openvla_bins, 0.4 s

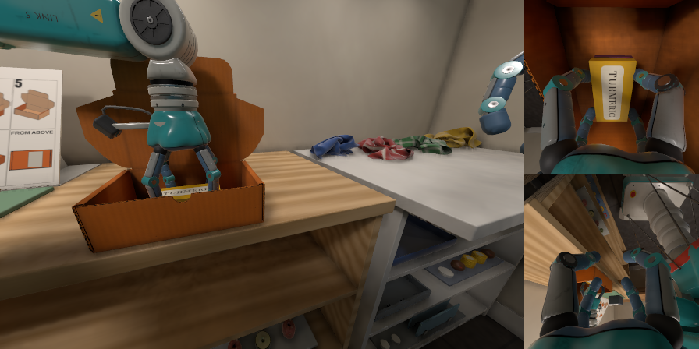R 227 -30 134, -43 84 34, -69 -7 -72, 47, tips 0 -30 123, 30 0 123, 0 30 123, -30 0 123. L -120 28 289, 0 94 34, -89 -16 44, 74, tips 0 45 123, 42 0 123, 0 -42 124, -44 0 123. Base. Camera 162, 0 -94 -33

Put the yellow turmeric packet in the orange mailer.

128 128 128 128 128 128 95 128 128 128 128 128 128 128 128 128 128 128 128 128 128 128 128 128 128 178 128 134 128 136 128 128 128 120 128 122 128 128 128 128 128
